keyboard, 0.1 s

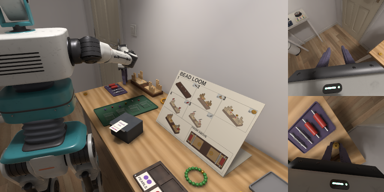R -161 565 1298, 0 100 0, 24 0 97, 27. L -829 272 1090, -2 71 70, 100 0 4, 46. Camera 586, -1 47 88, 100 2 0

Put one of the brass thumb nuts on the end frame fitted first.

R> a2 r12 s3 j1 x12
